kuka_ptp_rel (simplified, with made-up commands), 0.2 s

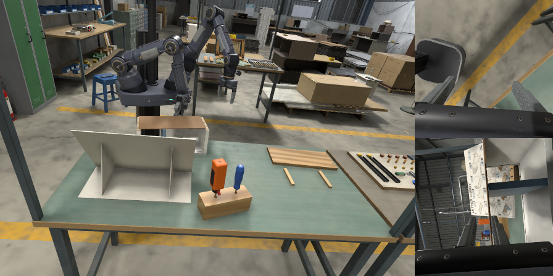R joints -56 82 -6 101 -94 95 76, 455 2 158, 84 -54 1, 1 0 -100, 26. L joints 5 19 -11 107 -20 50 -80, 413 328 196, 0 -1 -100, 98 21 0, 104. Torso joints 590. Base. Camera 1565 -416 682, -76 43 -49, 44 89 11

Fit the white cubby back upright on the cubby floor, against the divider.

R: PTP_REL {A1 0.31, A2 1.47, A3 -0.24, A4 -0.77, A5 -0.13, A6 -0.20, A7 0.75}
